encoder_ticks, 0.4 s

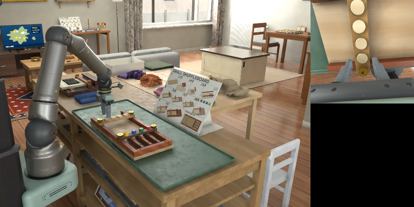R joints -27 24 -12 109 7 48 28, 496 141 94, 0 0 -100, -29 -96 0, 46. Torso joints 407. Base. Camera -511 -1002 693, 73 59 -34, 63 -78 0
1742,2318,1912,3286,2122,2594,2370,46,407,0,0,2048

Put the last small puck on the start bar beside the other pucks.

1713,2219,1907,3276,2092,2701,2415,110,407,0,0,2048
